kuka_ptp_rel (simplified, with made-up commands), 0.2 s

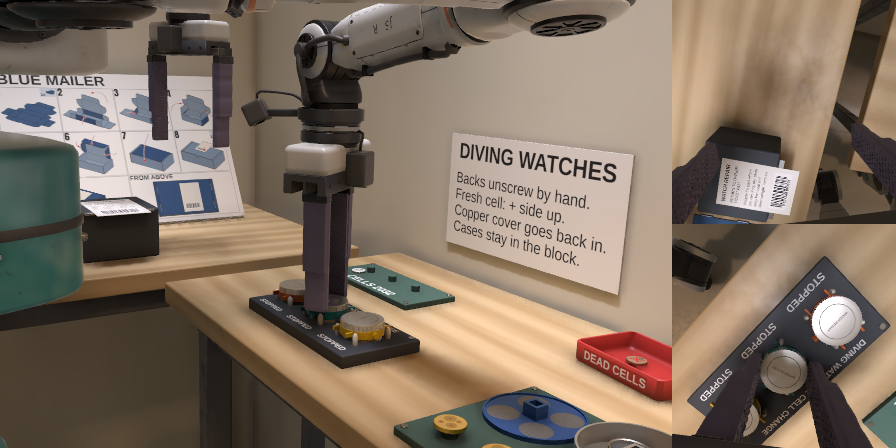R joints 92 38 -102 113 -92 80 148, 403 -140 42, 0 0 -100, 96 28 0, 44. L joints 101 40 -91 83 98 -97 43, 526 234 180, 0 0 -100, 0 -100 0, 128. Torso joints 346. Base. Camera -191 -619 277, 77 61 -20, 62 -78 3

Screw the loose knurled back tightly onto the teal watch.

R: GRIP(59.0)
